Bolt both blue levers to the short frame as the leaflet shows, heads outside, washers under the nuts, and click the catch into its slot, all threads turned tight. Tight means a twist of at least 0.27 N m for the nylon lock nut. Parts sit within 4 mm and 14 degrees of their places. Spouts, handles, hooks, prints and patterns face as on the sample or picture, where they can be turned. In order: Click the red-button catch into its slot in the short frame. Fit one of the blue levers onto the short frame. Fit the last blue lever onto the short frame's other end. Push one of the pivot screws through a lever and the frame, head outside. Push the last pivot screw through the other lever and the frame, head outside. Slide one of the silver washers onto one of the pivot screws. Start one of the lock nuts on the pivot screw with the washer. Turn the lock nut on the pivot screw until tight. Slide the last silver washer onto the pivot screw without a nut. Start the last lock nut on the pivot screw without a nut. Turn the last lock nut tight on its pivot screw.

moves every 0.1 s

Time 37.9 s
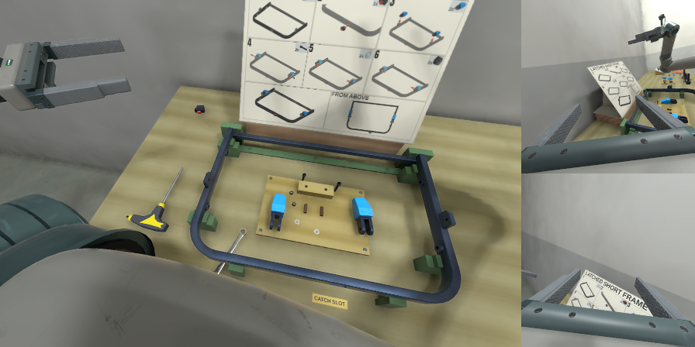C556 R555503356454507588589499546128e640564293 L436555358591507540540505408128e354601266 E521556

R501499498 L501499499
R501497498 L501497498
R501492498e500494500 L501492498e500493501
R501485498e500487500 L500484498e500485501
R500476498e500479500 L500476499e500477501
R500470498e499472501 L500469499e499471502
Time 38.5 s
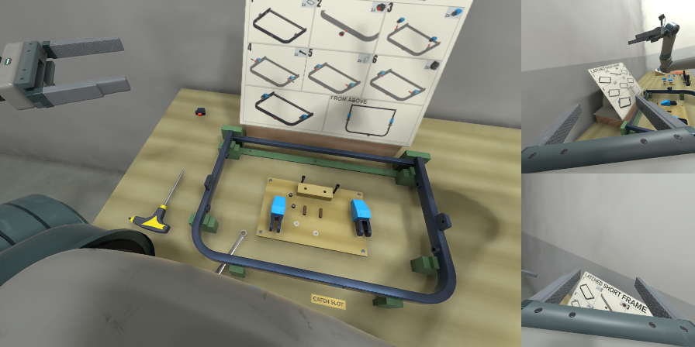C556 R555503355454507588589499546128e640564293 L435555358591507540540505408128e354601266 E521556

R500465498e499468502 L501465499e498468503
R501467499e500469501 L501467498e499469502
R501469499e500471500 L501469498e499470502
R501472499e500474500 L501472498e500472501
R501472498e500475500 L501472499e500473501
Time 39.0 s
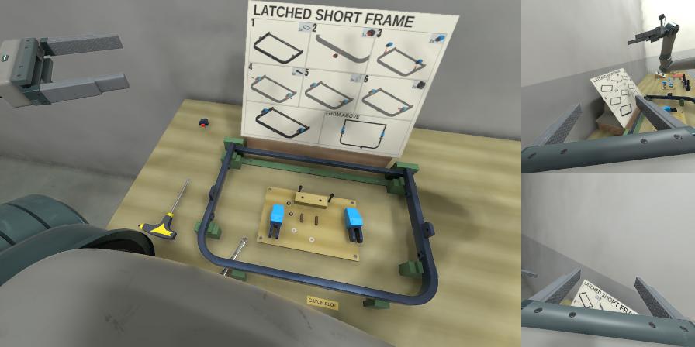C556 R555501356454507588589499546128e639563293 L436554358591507540540505408128e354600267 E521556

R501472498e500474500 L500472499e500472501
R501472498e500474500 L500471499e500472501
R501472498e500473500 L500471498e500472501
R501473498e500475500 L501472498e500473500
R501474498e500476499 L501474498e500474500
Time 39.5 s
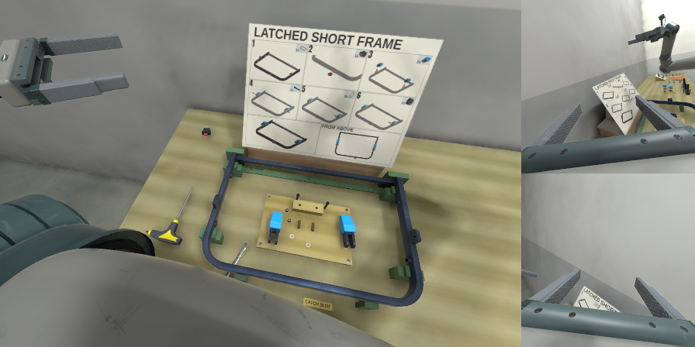C556 R555501355454507588589499546128e639563293 L435554358591507540540505408128e354601267 E521556

R501478498e500479499 L501478499e501476498
R501484498e500485498 L501484499e501481498
Re500494499
hold
hold
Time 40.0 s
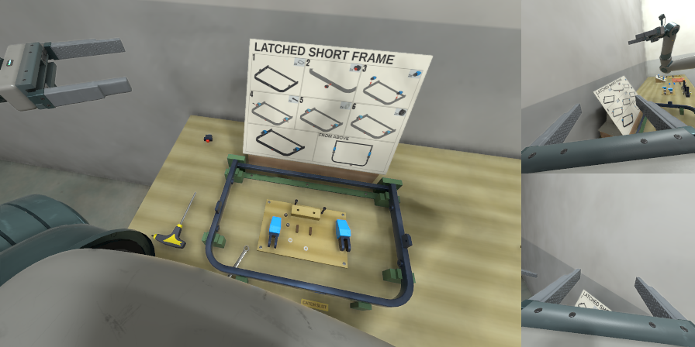C556 R555503355454507588589499546128e639565293 L436556358591507540540505408128e354601266 E521556

R500498499
hold
hold
hold
R501500498
R500505498500499497500e504499495
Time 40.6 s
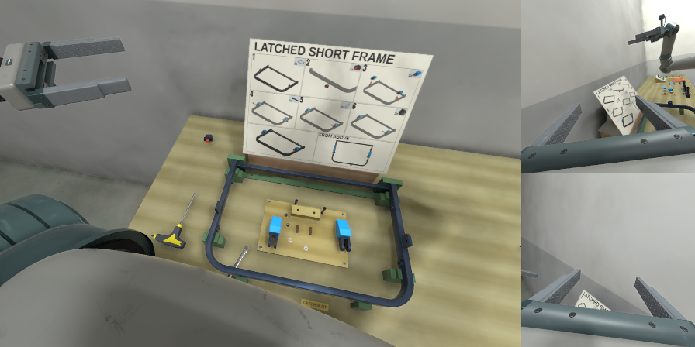C556 R555503356454507588589499546128e639564293 L436555358591507540540505408128e354601266 E521556

R499512498499499494500e509499491
R498521498498497490500e512495486
R497531498496496487500e516495482
R499541498495495483500e520493476
R501551496494494481500e523492470
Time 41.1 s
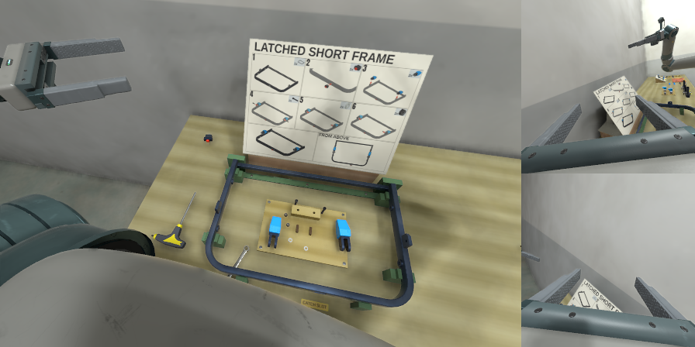C556 R554513356452517586586487550128e645562287 L436555358591507540540505408128e354601266 E521556

R505560493492493479500e526489464
R509568489490492479500e527488459
R514574485488491480500e528489454
R519578480487490482500e527489449
R524580475486490484500e526489445
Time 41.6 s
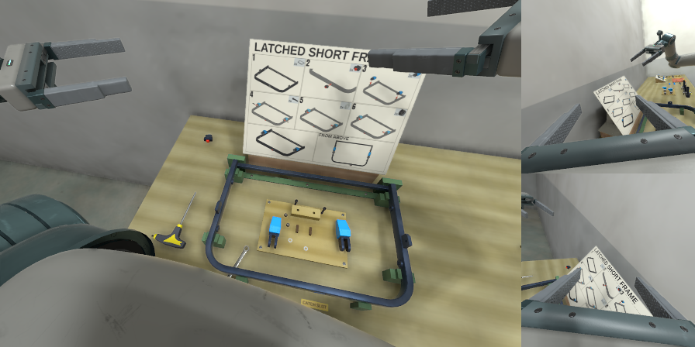C556 R558543352451543576572471563128e656558270 L436556358591507540540505408128e354601266 E521556

R529578470485490486500e525487441
R531576465485491489500e520488442
R532571461485492493500e517488440 L500499498
R530565459486494496500e514492442
R529558458487495499500e509491445
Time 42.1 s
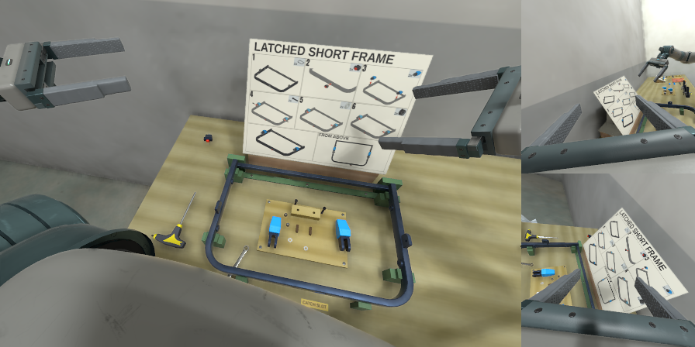C556 R570575338451564559559475577128e665554244 L435556358591507540540505408128e354601266 E521556

R526551458488496500500e507495449
R523543461490498502500e505493451
R519535464491499503500e502496458
R516529469493500504500e501497462
R512522474494500503500e500499471
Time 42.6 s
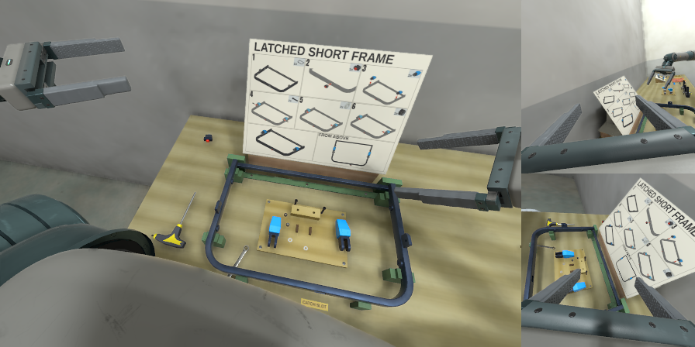C556 R580593323447571547557488581128e667552223 L435555358591507540540505408128e354601266 E521556

R509516480496500503500e499497479
R505509487
R503505493
hold
R500500498
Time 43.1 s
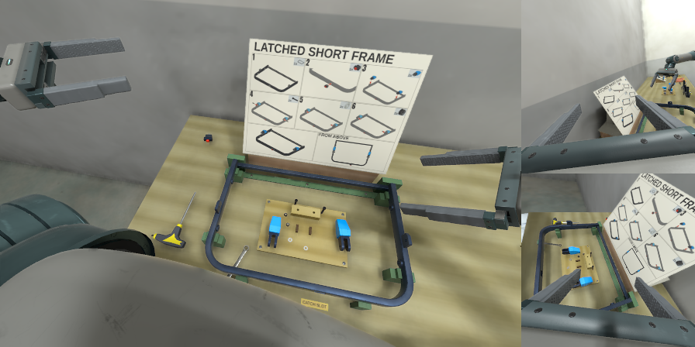C556 R583598318445571545557493582128e667551217 L435555358591507540540505408128e354601266 E521556

hold
hold
hold
hold
hold
R500498499
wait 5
L501499499
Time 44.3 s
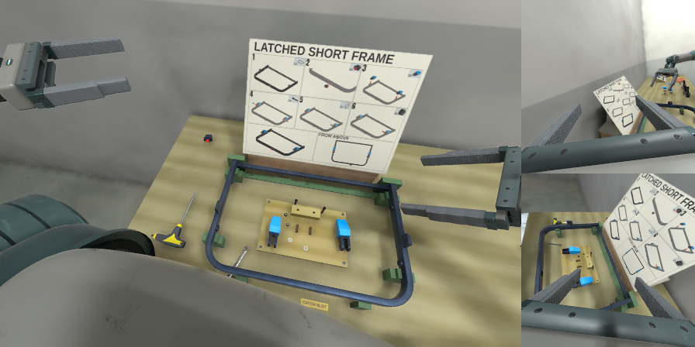C556 R583598317445571544557493582128e667551217 L435555358591507540540505408128e354601266 E521556

L503499499501501500500
L505500499502502501500
L507500500503502501500
L509501500504503502500e503503510
L511501500505503502500e504504512
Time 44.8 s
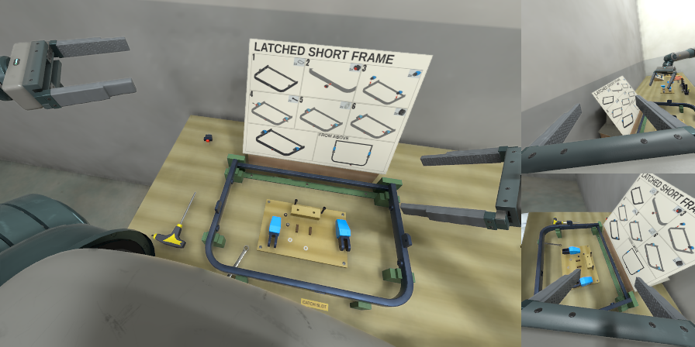C556 R583598317445571545557493582128e667551217 L438556359592507538537509408128e354602268 E521556

L513501500506504502500e504504515
L515502500506505502500e503503516
L517501500507506503500e504503519
L519501500508506503500e505502521
L521501500509507504500e504502522
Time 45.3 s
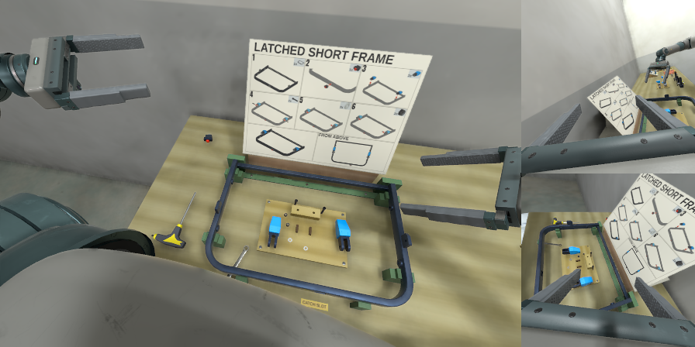C556 R583598317445571545557493582128e667551217 L445557359595507531529519406128e356604275 E521556

L523502500510507504500e505502524
L525501499511508504500e505501526
L526501498511508504500e506500526
L527501498512509505500e507499529
L528501497513509506500e507498529
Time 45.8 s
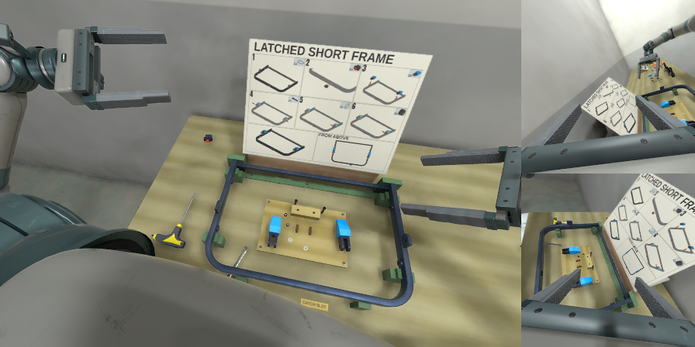C556 R582598317445571545557493582128e667551217 L456558359597509521516536408128e358604286 E521556

L528502497515510506500e507496531
L529502496515510506500e507495530
L529502495516510506500e507493531
L529501494517511506500e508491532
L529502493518511507500e508489532
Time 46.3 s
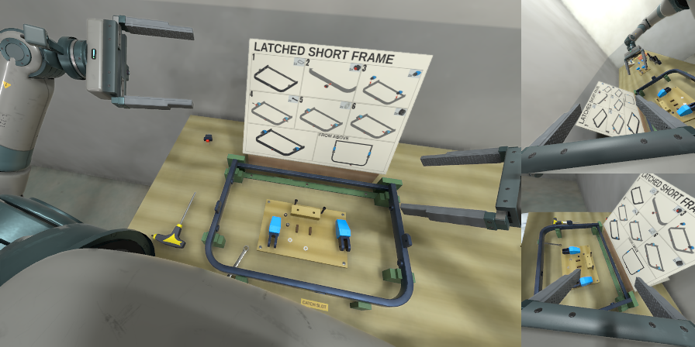C556 R582598317445571544557493582128e667551217 L469559358598515508498557418128e361602299 E521556

L528503493518511507500
L527504493518511508500
L526505493519512508500
L524505493520512508500
L523506493520512508500e507481529
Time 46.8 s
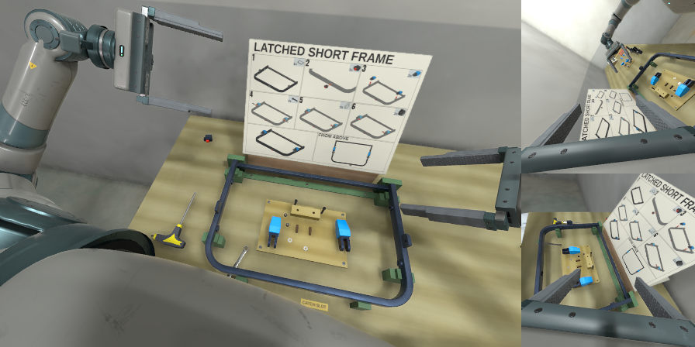C556 R582598317445571545557493582128e667551216 L479561356597525498480574436128e364596312 E521556

L521506492520512508500e505478527
L518507493520512508500e504475525
R499499498 L515508494521512508500e504475523
L513509495521512509500e503476521
L511510495520511509500e504474520
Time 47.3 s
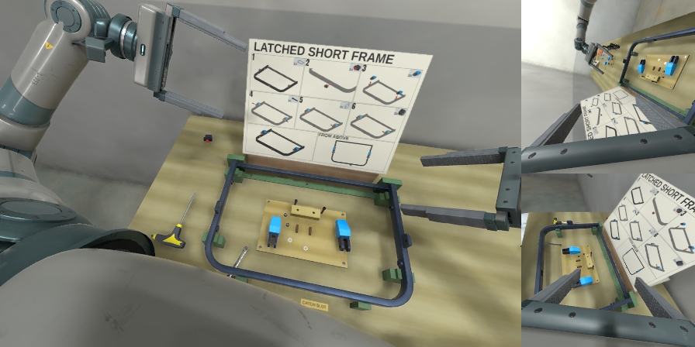C556 R582598317445571544557493582128e667551216 L488565354591540490459586470128e366586322 E521556

R500499499 L509510496520511509500e503473518
L506511497520511509500e503473516
L503510499520512509500e501473514
L500511500519511509500e500473511
L498511501518511509500e500473510
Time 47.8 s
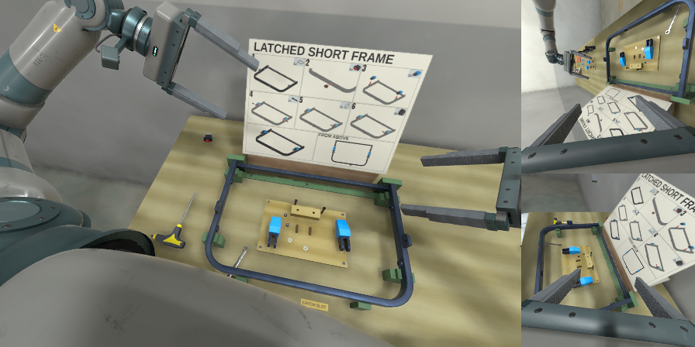C556 R582598317445571545557493582128e667551216 L490570353583555489445583502128e366574329 E521556

L496511502518511509500e498474507
L494511503518511509500e500475507
L491510504517510509500e498475504
L490510504516510509500e498476503
L488510505515509508500e497477500
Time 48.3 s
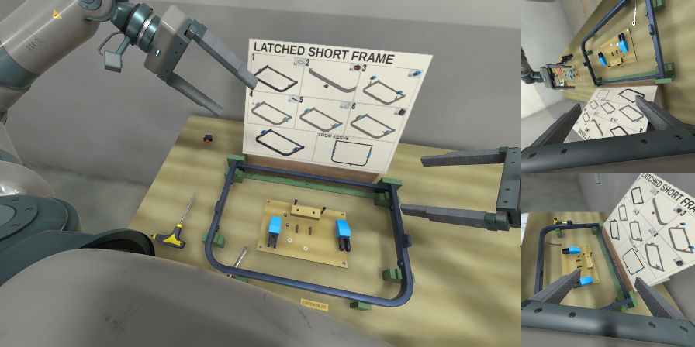C556 R582598317445571545557493582128e667551216 L487575355573568493437571531128e365563331 E521556

L487509505514509508500e496479499
L486509505513509508500e495482498
L485508506513509508500e496482498
L485508506512508507500e497483497
L484507506511508507500e497484497
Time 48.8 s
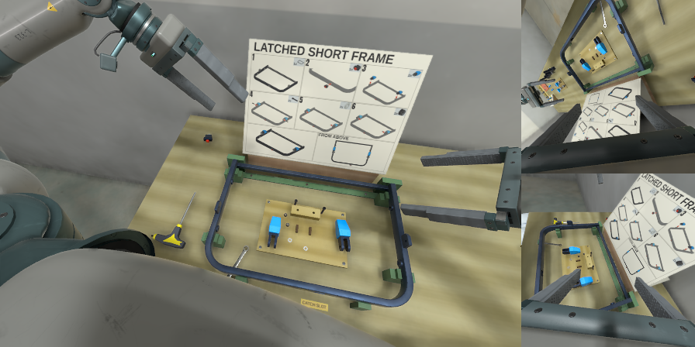C556 R582598317445571545557493582128e667551216 L482578358565576497435557550128e363554330 E521556

L484507505510507507500e496486496
L484506505510507507500e496487496
Re501498501 L485505505509507506500e496488495
Re501499501 L485505505508506505500e496489495
L485505504507506505500e497492495
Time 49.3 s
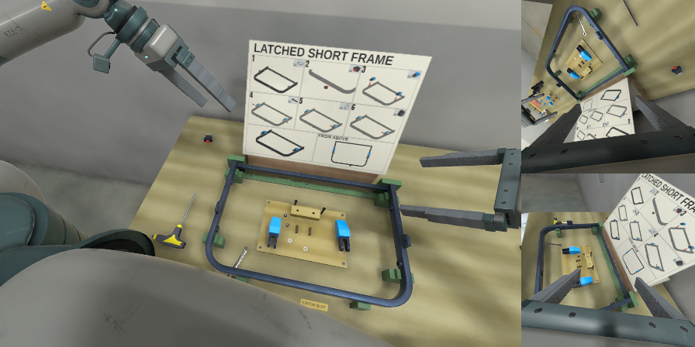C556 R582598317445571545557493582128e667551216 L475582360557582502437542565128e361549327 E521556

Re501500501 L486504504507505505500e497492496
L487503503506505505500e498493496
L488503503505504504500e498493496
L489503502504504503500e498495496
L490502502504504503500e498497497
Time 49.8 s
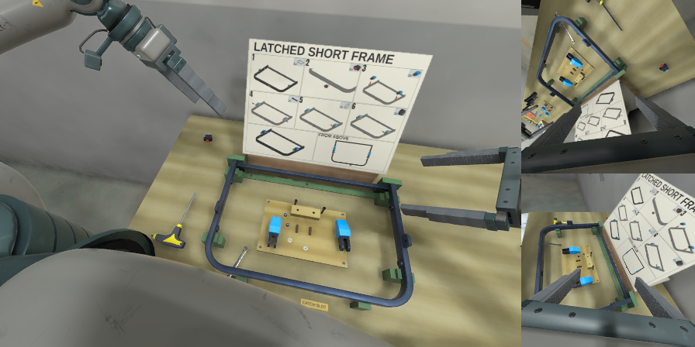C556 R582598317445571545557493582128e667550216 L469583362552585505439533572128e359546325 E521556

L491502501504503503500e498497497
L493502501503503502500e499498498
L495501501502502502500e499497499
L496501500502502501500
L497499500
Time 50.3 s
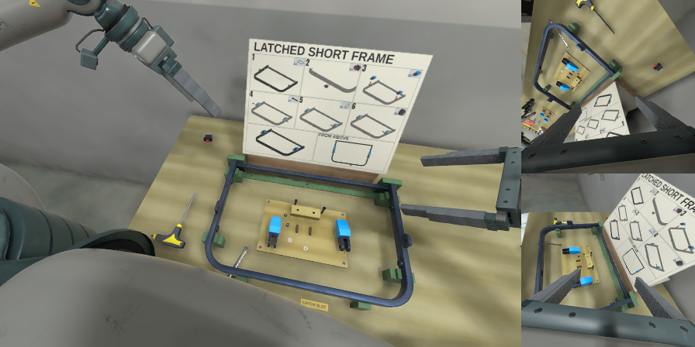C556 R582598317445571544557493582128e667550216 L467584363550587506441528576128e359545323 E521556

L497500499
hold
L499499499500500501500
L500499499
hold
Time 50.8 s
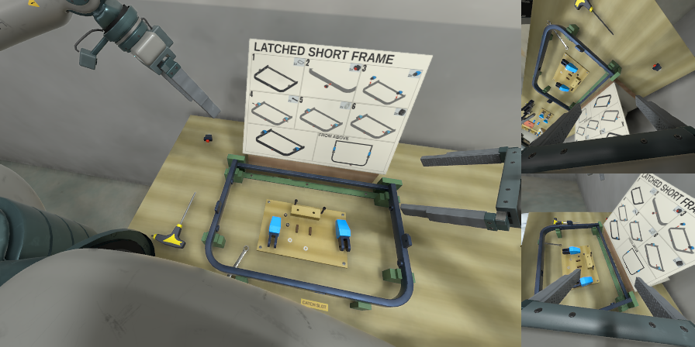C556 R582598317445571545557493582128e667550216 L466584363549587506441527576128e358544323 E521556

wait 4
L499499498
hold
hold
hold
L498505503499497501500
L496513508498494503492
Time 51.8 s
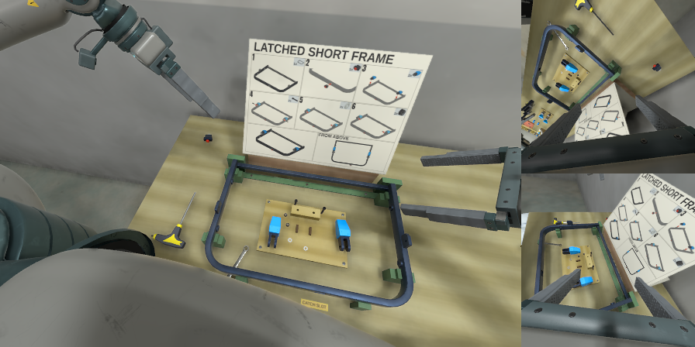C556 R582598317445571545557493582128e667550216 L466584363549587506441527576128e358545323 E521556

L492528516495488507500
L489540523493483510466
L486549529493478512500
L484553532493475513466e517507521
L483553533494473513500e518507522
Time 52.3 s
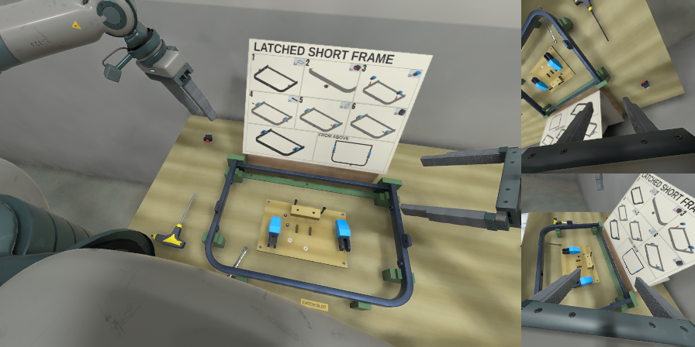C556 R582598317445571544557493582128e667550216 L462601373535593508421524556056e363547329 E521556

L482553534494472514494e521507525
L481552535496472514500e524508526
L481551536497472515500
L482550534498474513500
L484548532499478511500
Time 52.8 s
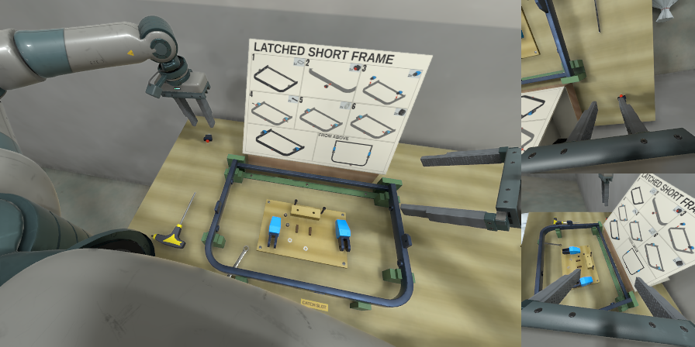C556 R582598317445571545557493582128e667550216 L454624388511599510402509518050e372551340 E521556

L487548527500484508500
L489546523501489506500
L492544517501493504500
L494539511501495502500
L497530506
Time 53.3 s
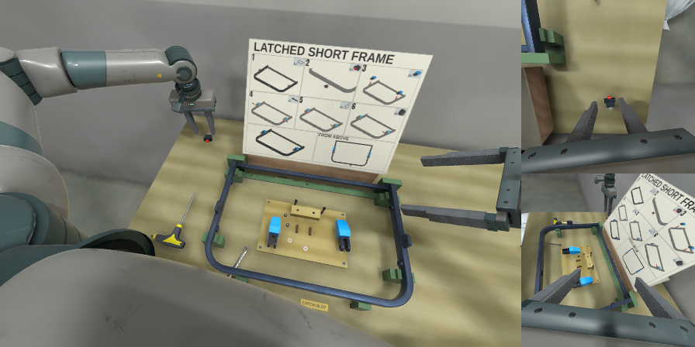C556 R582598317445571544557493582128e667550216 L449642397501599510400501501050e379558345 E521556

L498521502
L500510500
hold
L500500499
hold
hold
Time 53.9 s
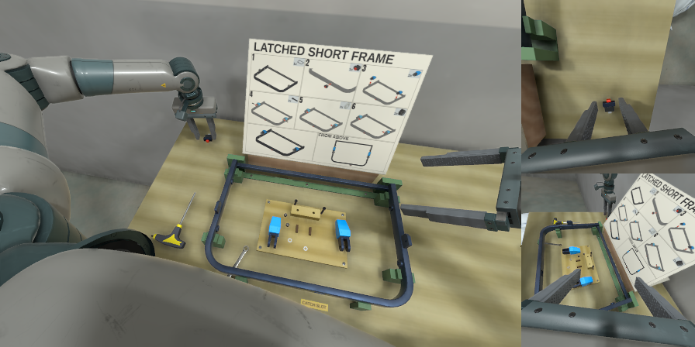C556 R582598317445571545557493582128e667550216 L449649398500599511400500499050e380560346 E521556

L500501500500501500497
L500504500500501501496
L500508500500502501500
L499512500
L499513500500502500500
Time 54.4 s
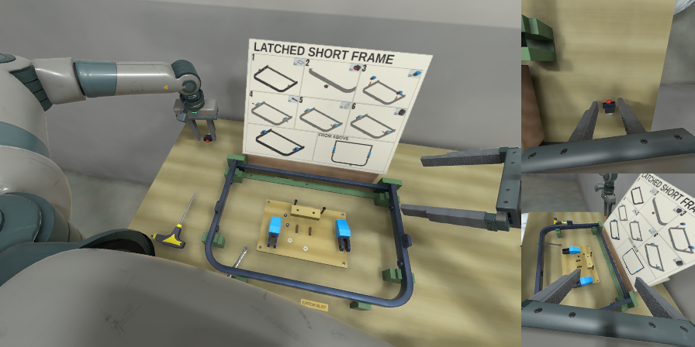C556 R582598317445571544557493582128e667550216 L449652398500599511400500501046e381561346 E521556

L499513499
L499509499
L500505499
hold
L500500499
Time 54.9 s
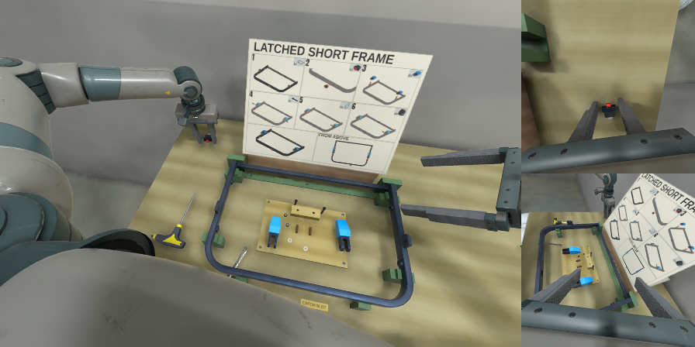C556 R582598317445571544557493582128e667550216 L449656398500599510400500502046e381563346 E521556

L500499499500500500460
L499499499500500500460
L499499499500500500460
L500499499500500500490
L500499499500500500490
L500499499500500500490
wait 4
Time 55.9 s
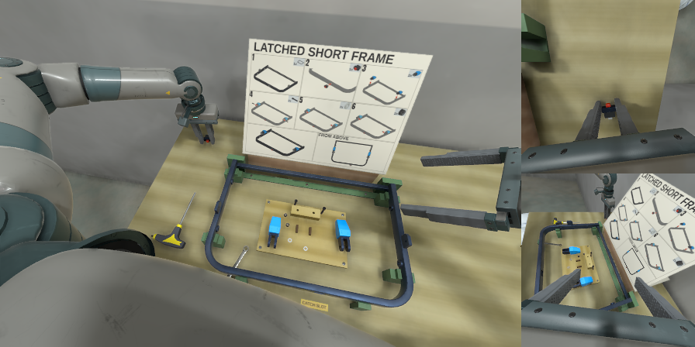C556 R582598317445571544557493582128e667550216 L449656398500599510400500502031e381563346 E521556

L500493499e500494501
L500485499
L502470496
L505457491
L509446485
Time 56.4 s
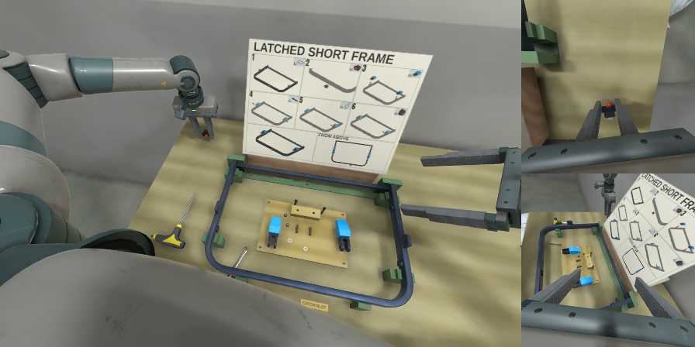C556 R582598317445571544557493582128e667550216 L449648397500599511400500502031e380559346 E521556

L512443481
L511451482
L509464486
L505479492
hold
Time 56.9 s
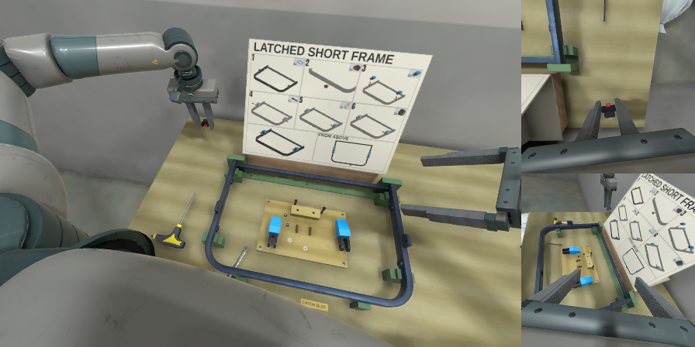C556 R582598317445571545557493582128e667550216 L454629391500599511400500502031e378553345 E521556

hold
hold
hold
B494498502
B485495505
B473490509
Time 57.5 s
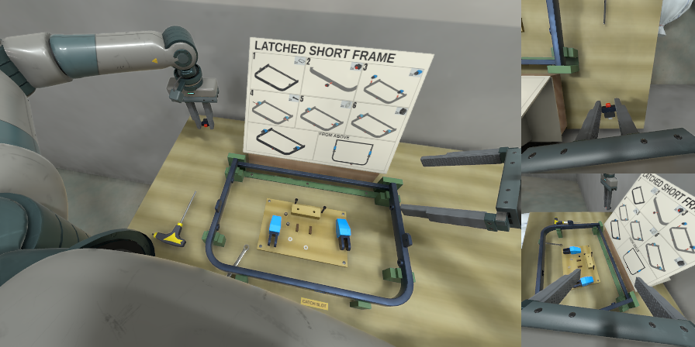C556 R582598316445571544557493582128e667550214 L454630390500600510400500502031e378553344 E521556

B463486512
B453483515
B446481517
B441478519
B437477521
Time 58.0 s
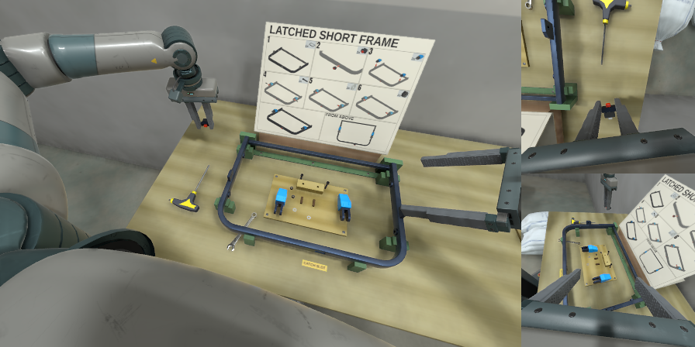C556 R582597316445571545557493582128e667550215 L454629391500599510400500502031e379553345 E521556

B435476521
B436476521
B439477520
B443479519
B448482517
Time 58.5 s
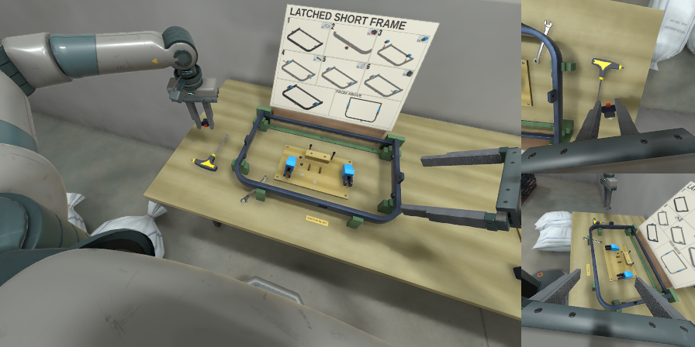C556 R582598317445571545557493582128e667551217 L454629392500599511400500502031e379553346 E521556

B456484515
B466488511
B477491508
B488496504
hold
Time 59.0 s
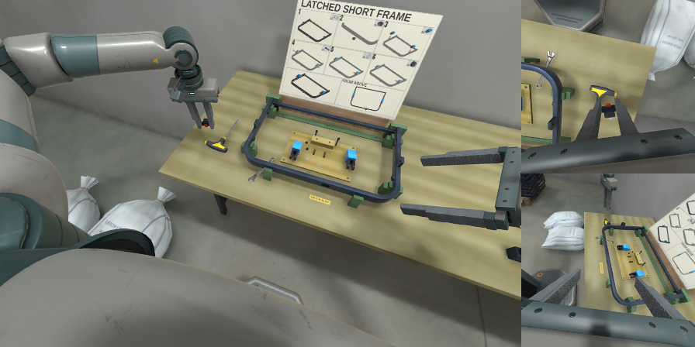C556 R583598318445571545557492582128e667551218 L454629392500599511400500502031e379553347 E521556

hold
hold
hold
hold
hold
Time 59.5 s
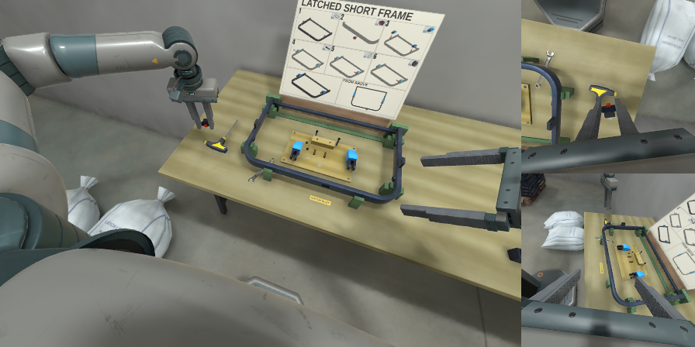C556 R582598317445571544557493582128e667550216 L454629391500599510400500502031e379553345 E521556

hold
hold
hold
hold
hold
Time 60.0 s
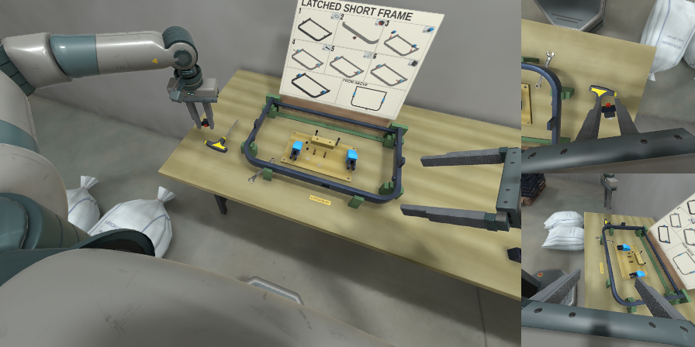C556 R582598317445571544557493582128e667550216 L454629391500599510400500502031e379553345 E521556

E497498
E479489
E452475
E428462
E422459
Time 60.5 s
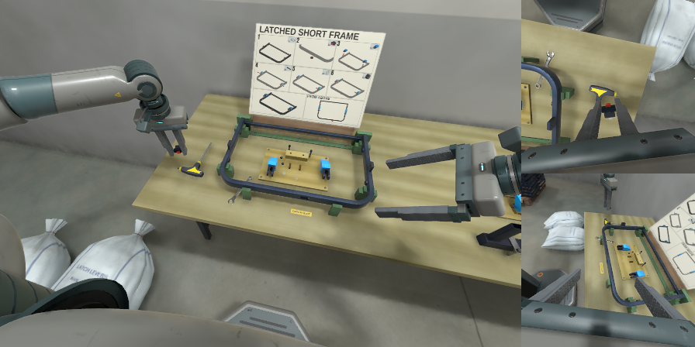C550 R566599329438571533540493591128e668552246 L426630378498599510401500483031e360554318 E510550

E439468
hold
hold
hold
hold
hold
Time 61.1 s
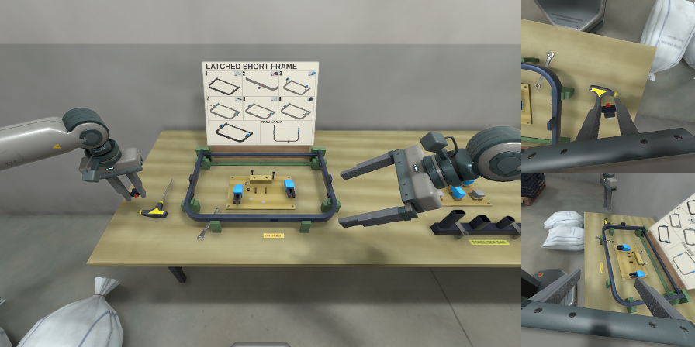C545 R550600337433571522525493597128e664553272 L403631362496599510406500467031e349555292 E500545

hold
R501501502504497498500 L507500497
R501502505509493495500 L515501495500501500500
R502505511518486490500 L532503490500503500500
R503507517525480486487 L546504486500505500500
R505509521531475482500 L559505483500506500500
